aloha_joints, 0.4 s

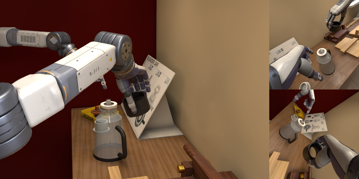R joints 112 82 -99 101 102 -55 -31, 555 -409 258, 29 -11 -95, 70 70 14, 63, tips 16 9 125, 21 87 125, 5 87 125, -12 80 122, -28 82 109. L joints 100 16 -97 80 106 -38 17, 591 -127 234, -13 -33 -93, -66 73 -17, 62, tips 15 6 125, 15 -99 125, 7 -43 74, -10 -40 66, -21 -39 59. Torso joints 623. Base. Camera 12 -1028 541, 63 72 -29, 75 -66 -2
[1.754, 0.280, -1.691, 1.399, 1.844, -0.665, 0.304, 0.65, 0.015, 0.006, 0.125, 0.015, -0.099, 0.125, 0.007, -0.043, 0.074, -0.010, -0.040, 0.066, -0.021, -0.039, 0.059, 1.951, 1.429, -1.726, 1.768, 1.781, -0.959, -0.536, 0.65, 0.016, 0.009, 0.125, 0.021, 0.087, 0.125, 0.005, 0.087, 0.125, -0.012, 0.080, 0.122, -0.028, 0.082, 0.109, 0.623, 0.000, 0.000, 0.000]

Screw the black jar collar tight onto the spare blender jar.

[1.848, 0.365, -1.900, 1.572, 1.632, -0.451, 1.114, 0.65, 0.015, 0.006, 0.125, 0.015, -0.100, 0.126, 0.007, -0.043, 0.074, -0.010, -0.040, 0.066, -0.022, -0.039, 0.060, 1.952, 1.428, -1.725, 1.768, 1.780, -0.961, -0.535, 0.50, 0.016, 0.051, 0.115, 0.020, 0.062, 0.123, 0.006, 0.071, 0.123, -0.012, 0.077, 0.122, -0.028, 0.082, 0.109, 0.623, 0.000, 0.000, 0.000]
